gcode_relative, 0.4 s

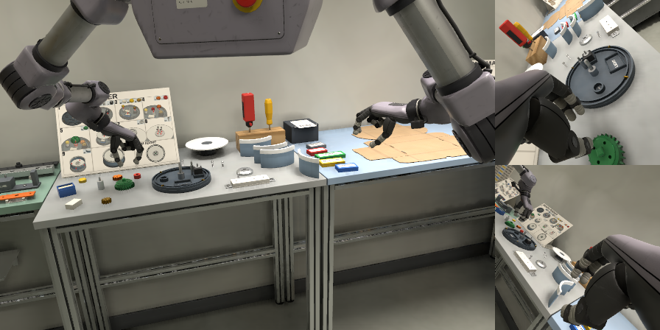R 430 -221 178, 25 51 -83, 37 74 56, 40, tips 15 19 124, 23 74 126, 5 75 125, -11 40 66, -27 38 60. L 391 516 87, 0 -1 -100, -69 73 -1, 33, tips 15 -23 124, 23 -71 126, 5 -71 126, -11 -40 66, -27 -38 59. Base. Camera -702 -228 503, 90 28 -34, 28 -96 -6

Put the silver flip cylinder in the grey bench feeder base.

T1 G91 G1 X0.0 Y0.0 Z0.0 A0.0 B0.0 C0.0 S40.6
T2 G91 G1 X-30.4 Y68.7 Z-11.4 A0.3 B0.1 C5.0 S33.3
